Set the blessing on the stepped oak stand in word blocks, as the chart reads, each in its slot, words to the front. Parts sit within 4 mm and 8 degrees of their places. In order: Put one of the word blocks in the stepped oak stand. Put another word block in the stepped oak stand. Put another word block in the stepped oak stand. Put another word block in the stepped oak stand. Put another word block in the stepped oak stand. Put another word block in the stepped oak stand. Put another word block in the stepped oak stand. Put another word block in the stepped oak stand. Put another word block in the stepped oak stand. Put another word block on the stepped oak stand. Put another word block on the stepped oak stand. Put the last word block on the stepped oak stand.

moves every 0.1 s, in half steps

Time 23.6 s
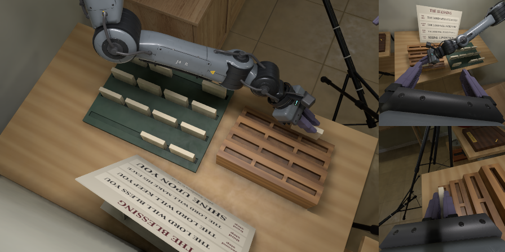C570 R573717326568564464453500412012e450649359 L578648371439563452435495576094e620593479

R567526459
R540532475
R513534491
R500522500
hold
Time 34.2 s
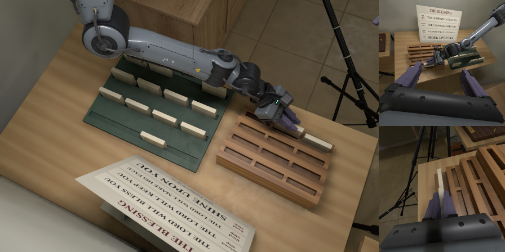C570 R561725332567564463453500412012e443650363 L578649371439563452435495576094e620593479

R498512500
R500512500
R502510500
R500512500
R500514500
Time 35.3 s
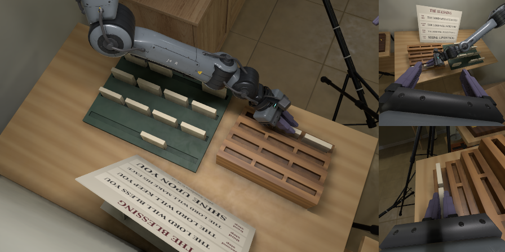C570 R561731332567564463452500412012e446651364 L578649371439563452435495576094e620593479

hold
hold
hold
hold
hold
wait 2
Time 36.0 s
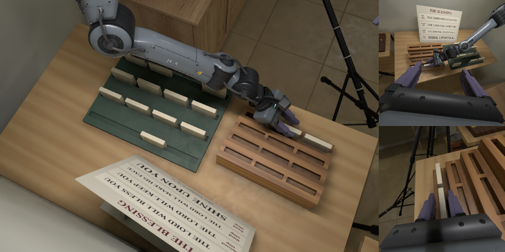C570 R561731332567564463452500412031e446651364 L578649371439563452435495576094e620593479

R496480504
R487462509
R462462525
R439470542500498500500
R425482553e419492517
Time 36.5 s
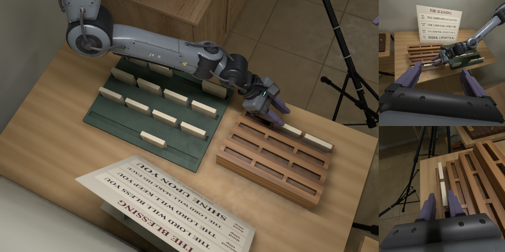C570 R551723339568564464453500412031e434650364 L578649371438563452435495576094e620593479

R419490553500498500500e419488521
R417494556500496500500e423484517
R417498554500496502500
R419498555
R420498557500498500500
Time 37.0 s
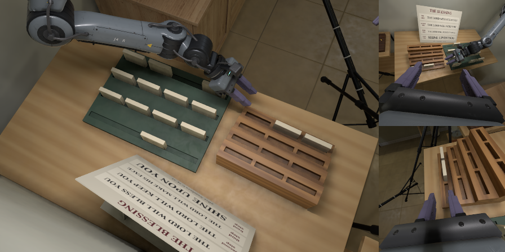C570 R528721354568565466456500410031e413645369 L578648371438563452435495576094e620593479

R417502556500496500500
R419504553
R425510551
R435520546
R460528527
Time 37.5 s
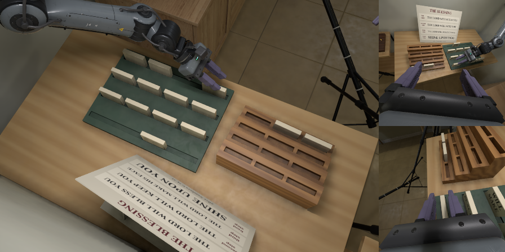C570 R507724368568566467457500410031e399638373 L578649371438563452435495576094e620593479

R485530511
R498518502
R500506500
hold
hold
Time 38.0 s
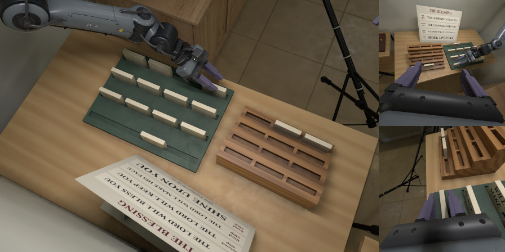C570 R507728369568565467457500410031e400639374 L578649371439563452435495576094e620593479

R500512500
R500524500500500500492
R500526500
R500520500
R500512502
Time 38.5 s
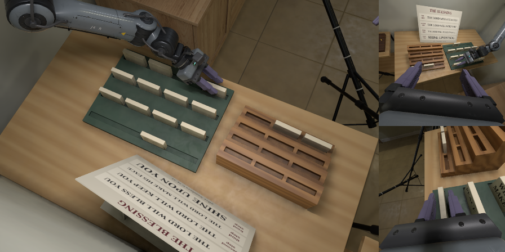C570 R507733369568565467457500410031e402640375 L578649371439563452435495576094e620593479

hold
hold
hold
R500500498500500500476
hold
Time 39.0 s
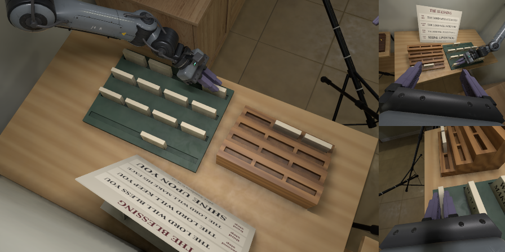C570 R507733369568565467457500410013e403641376 L578649371439563452435495576094e620593479

hold
hold
hold
R502478498
R510458493
R530454476
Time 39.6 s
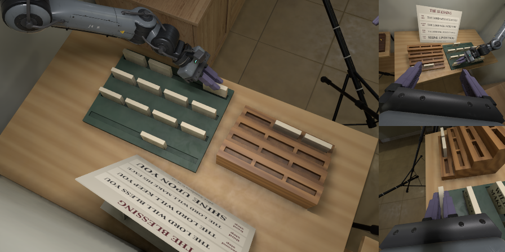C570 R508727367568566467457500410012e401639374 L578649371438563452435495576094e620593479

R555460458500502500500
R573468445500504500500
R578478443500504500500e545522489
R578484441500504500500
R576490443500504500500
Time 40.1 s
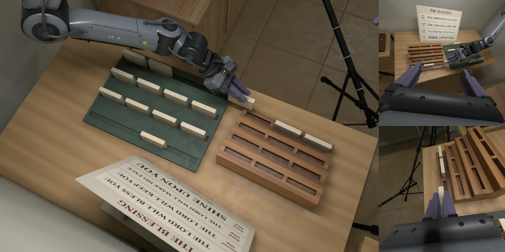C570 R529721352567565465454499411012e411644370 L578649371439563452435495576094e620593479

R573500445498504500500
R563512452
R538522471
R513528489
R500520498
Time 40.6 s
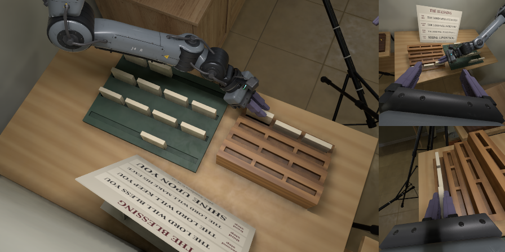C570 R540726343566565463452499412012e424648367 L578649371439563452435495576094e620593479

R500506500
hold
hold
R500506502
R500512502
R500512502
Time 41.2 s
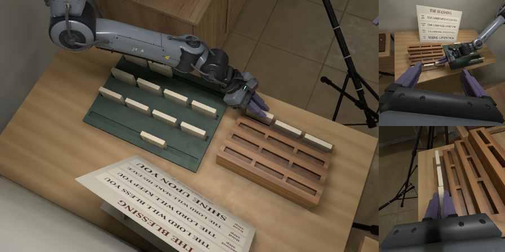C570 R540727343566565463453499412012e425648367 L578649371439563452435495576094e620593479

R498510500
R500512498
R500514500
R500514500
R500514500
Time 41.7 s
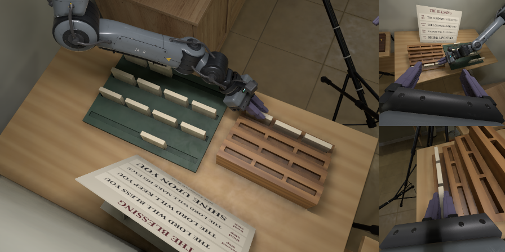C570 R540731343566565463453499412012e426649368 L578649371439563452435495576094e620593479

R500508500
R500502500
hold
hold
R500500500500500500519
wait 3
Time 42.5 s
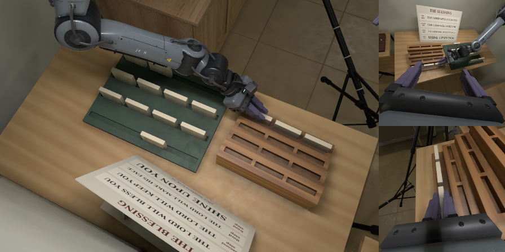C570 R540732343566565463453499412016e427649368 L578649371439563452435495576094e620593479

hold
hold
hold
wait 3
R494480502
R484460507
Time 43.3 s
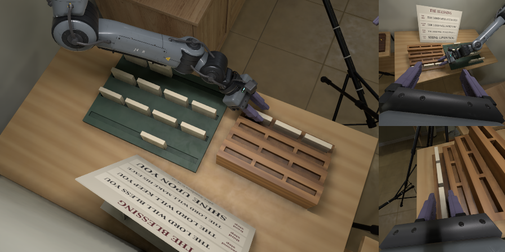C570 R539729344567565463453499412031e426649368 L578648371439563452435495576094e620593479

R457460523
R430470539e429480515
R415482550
R413492550500498500500
R413496550
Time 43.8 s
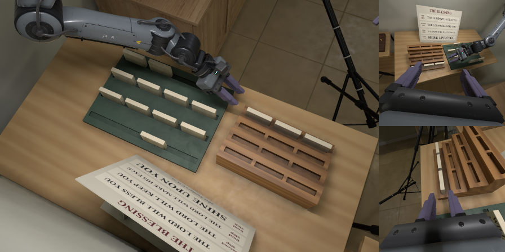C570 R519722355567565464453499412031e408642370 L578648371439563452435495576094e620593479

R411498550
R409500554502498500500
R411498552
R411498550500498502500
R411500552
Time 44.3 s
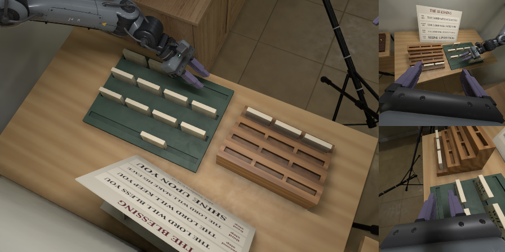C570 R493722370566567466455499411031e392632373 L578649371438563452435495576094e620593479

R413498550500498500500
R411498552
R411500550500498500500
R411500552
R413498550500498500500
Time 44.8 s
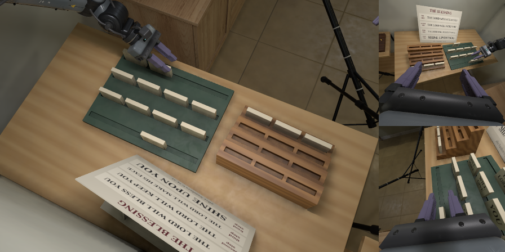C570 R469721384567567467456500410031e381622376 L578649371438563452435495576094e620593479

R411500550502498502500
R411500550
R413502550
R417510548
R427520543
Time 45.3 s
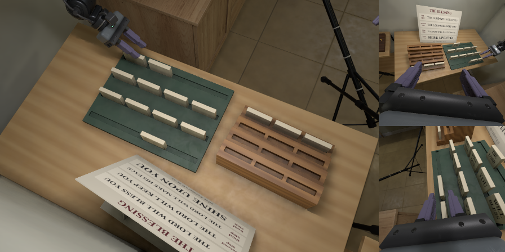C570 R444723398567567469457500410031e376615381 L578649371438563452435495576094e620593479

R454528527
R481530511
R496520502
R500508500
hold
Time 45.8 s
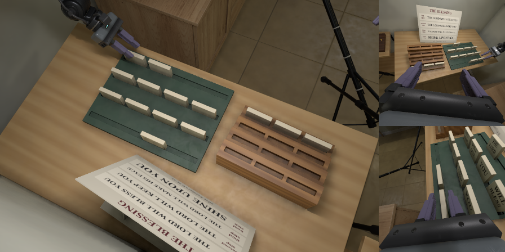C570 R440728400567567468457500410031e377617386 L578649371439563452435495576094e620593479

hold
R500512500
R498524500500500500492
R500524500
R500520500
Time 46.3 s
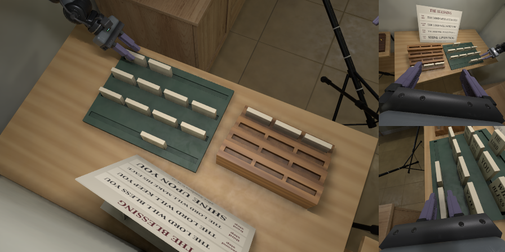C570 R440732400567567468457500410023e378620388 L578649371439563452435495576094e620593479

R500512500
hold
hold
R500500500500500500476
hold
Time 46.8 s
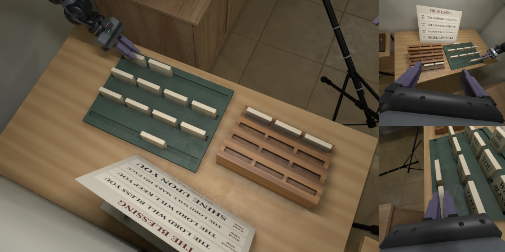C570 R440733400567567468457500410013e379621389 L578649371439563452435495576094e620593479

hold
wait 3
R500476500
R500450500
R502428498
R513414491
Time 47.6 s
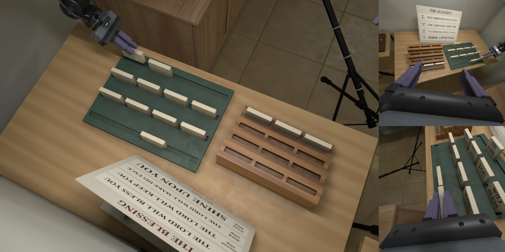C570 R440723400567568468457500410012e375615384 L578649371438563452435495576094e620593479

R538422475
R563442458
R581466447
R584484442
R586494442498502500500
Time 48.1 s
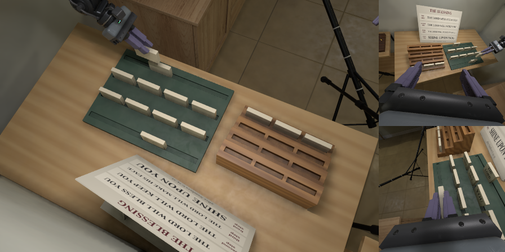C570 R458710388567567468457500410012e374611373 L578649371439563452435495576094e620593479

R586500442
R586502442
R584500440
R584500442500502500500
R587502444
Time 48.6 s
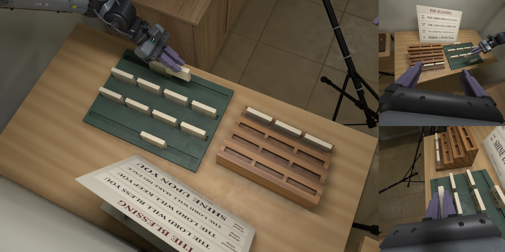C570 R482710372566567466455499411012e381620369 L578649371439563452435495576094e620593479

R586502442
R584502440
R586500440500502500500
R586500442
R585502444
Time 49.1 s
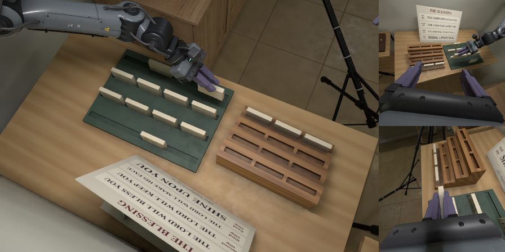C570 R506710356565567465454499411012e393631365 L578649371439563452435495576094e620593479

R584500442498500500500
R586500442
R586502442500502500500
R584502442
R584500442500502502500e571530487
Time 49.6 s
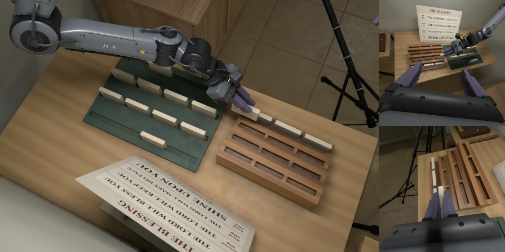C570 R530711340565567464453498412012e411641360 L578649371439563452435495576094e620593479

R584500442e575526489
R586500442e579522485
R584500442
R584502442
R584502442
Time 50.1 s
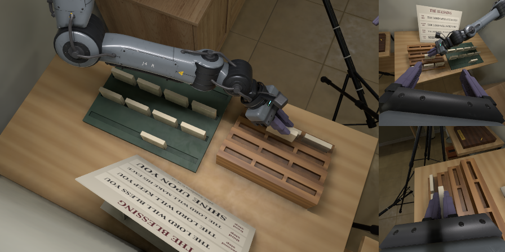C570 R554712323564567464453498412012e434647355 L578649371439563452435495576094e620593479

R584504442
R579514447e594498490
R569522453
R542530473
R515532489
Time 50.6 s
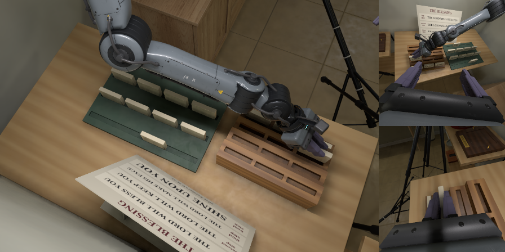C570 R574716310564567464453498412012e457645352 L579648371439563452435495576094e620593479

R500524500
hold
hold
hold
hold
hold
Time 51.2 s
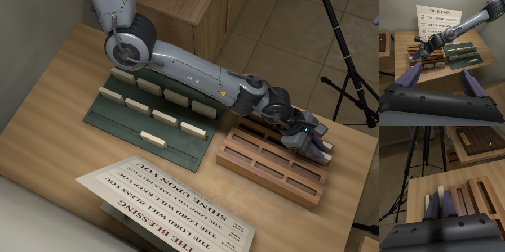C570 R574719310564567464453498412012e459645352 L578649371439563452435495576094e620593479

R500506500
R500512500
R500510500
R500510500
R500512500
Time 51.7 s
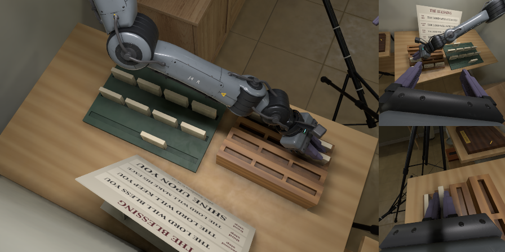C570 R574722310564568464453498412012e460645353 L578649371439563452435495576094e620593479

R502512500
R500514498
R500514498
hold
hold
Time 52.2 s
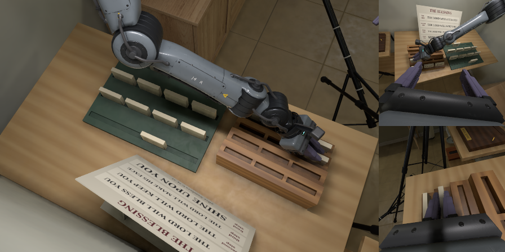C570 R574725310564567464453498412012e463645353 L578649371439563452435495576094e620593479

R498500498498500500500
hold
hold
R498500498500500500519
hold
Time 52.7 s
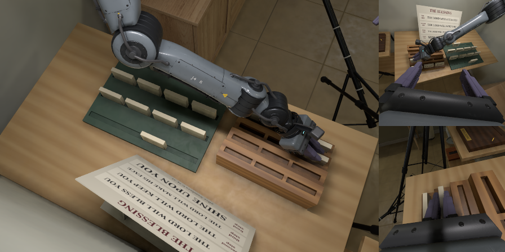C570 R574725310565567464453498412012e462645354 L578649371439563452435495576094e620593479

hold
hold
hold
R502500502
hold
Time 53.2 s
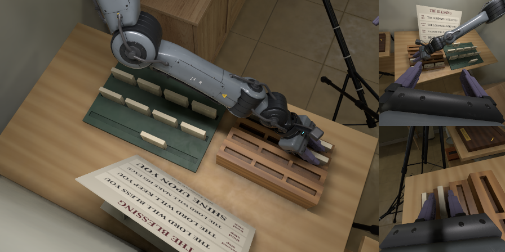C570 R574725310564567463452498412031e462645354 L578649371439563452435495576094e620593479

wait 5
R500500502
hold
hold
hold
R496480502
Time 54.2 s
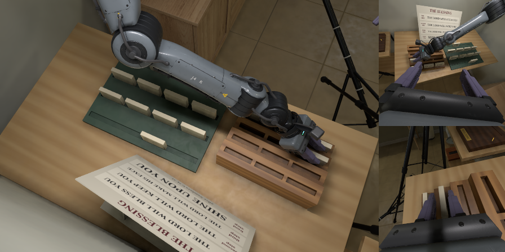C570 R574725310564567463453498412031e462645354 L578649371439563452435495576094e620593479

R484460505
R452462509e428508499
R423472519e404508504
R408482526e394502505
R404488526500498498500e396494505
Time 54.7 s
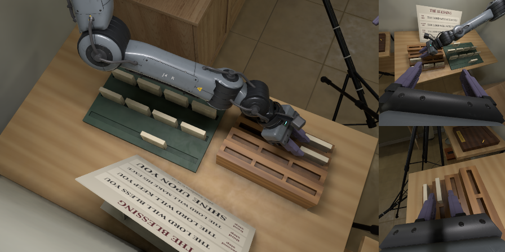C570 R559716314564567463453498412031e441647353 L578649371438563452435495576094e620593479

R404496526e398488507
R402498527500498498500e402480506
R402498527500496496500e404474506
R402498527
R402500529500498498500
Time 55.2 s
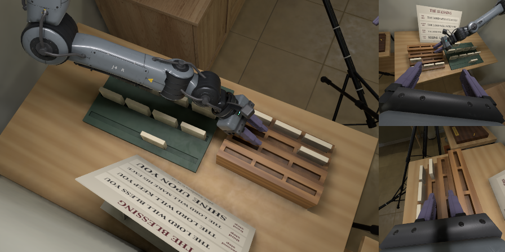C570 R532715322567566465455499411031e414641355 L578649371438563452435495576094e620593479

R404500528500498498500
R404498526500498498500
R404500526500498498500
R404506526500498498500
R408516526500498498500
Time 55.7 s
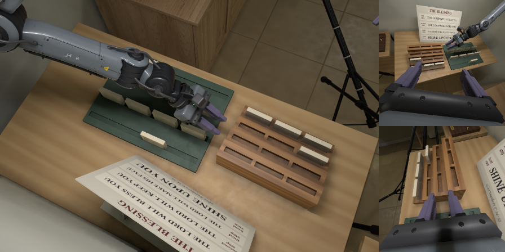C570 R504715330568565467457499410031e394627356 L578649371438563452435495576094e620593479

R419534521
R437550516
R465550510
R488540505
R500522500
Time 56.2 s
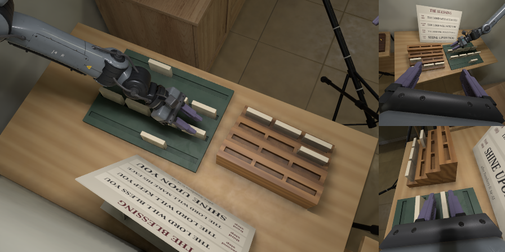C570 R490726334569564467457500410031e391626359 L578649371439563452435495576094e620593479

hold
hold
R500500500
R500502500
R500512500
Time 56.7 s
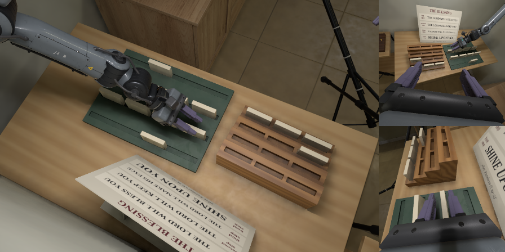C570 R490728334569564467457500410031e391627359 L578649371439563452435495576094e620593479

R500522500500500500492
R500524500
R500522500
hold
R500504502
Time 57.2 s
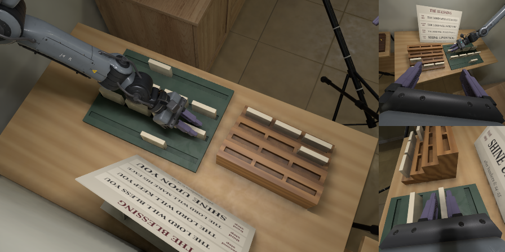C570 R490733334569564467457500410023e394630361 L578649371439563452435495576094e620593479

hold
R500500500500500500476
hold
hold
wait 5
R498500498
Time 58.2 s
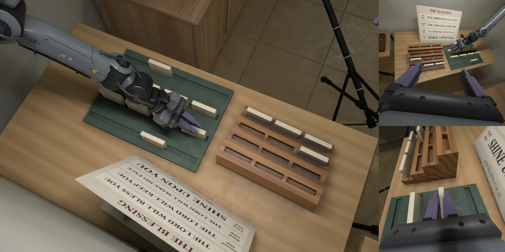C570 R490733334569564467457500410012e394630361 L578649371439563452435495576094e620593479

hold
hold
hold
R500478500
R500452500
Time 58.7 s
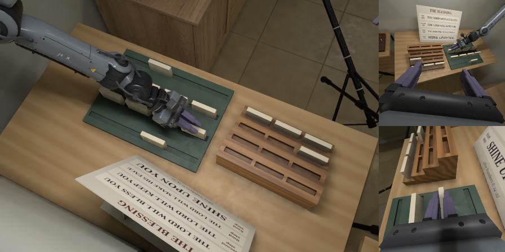C570 R490729333569564467457500410012e393629360 L578649371439563452435495576094e620593479

R504430498
R516416497
R542422491500502498500e489480485
R569442485e512510493
R589466484500502500500
